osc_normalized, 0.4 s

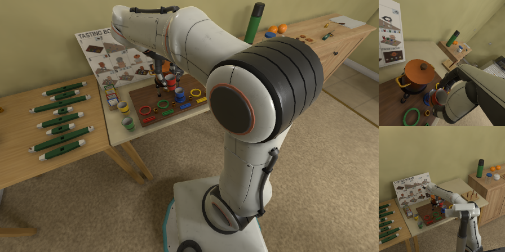R 593 135 180, 1 -1 -100, 59 -81 2, 43, tips 21 33 177, 34 97 178, 9 98 178, -14 61 80, -31 59 72. Base. Camera 12 145 614, 57 -10 -82, -17 -99 0

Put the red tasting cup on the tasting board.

[-0.126, 0.558, 0.014, -0.006, 0.006, -0.080, 0.59, 0.000, 0.000, 0.000, 0.000, 0.000, 0.000, 0.000, 0.000, 0.000, 0.000, 0.000, 0.000, 0.000, 0.000, 0.000, 0.000, 0.000, 0.000]
